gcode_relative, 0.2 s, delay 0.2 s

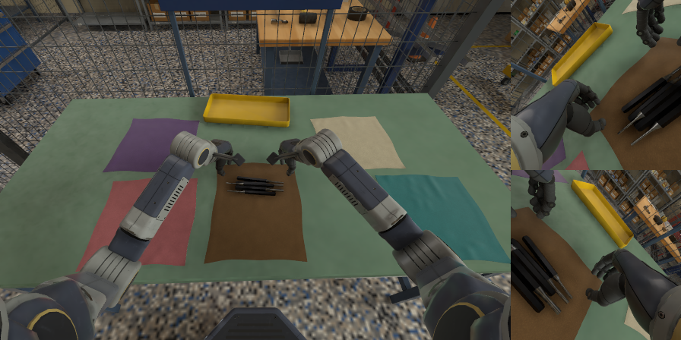R 567 -101 880, 3 1 -100, 97 26 3, 31, tips 15 24 125, 21 70 125, 4 70 125, -13 70 122, -28 72 109. L 568 98 877, 3 -1 -100, -97 26 -4, 31, tips 15 -24 124, 21 -70 125, 4 -70 125, -12 -70 122, -28 -73 109. Base. Head 0 52. Camera 109 0 1453, 61 0 -79, 0 -100 0

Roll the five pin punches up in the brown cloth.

T2 G91 G1 X0.0 Y-0.5 Z-0.4 A0.0 B0.0 C0.0 S31.5
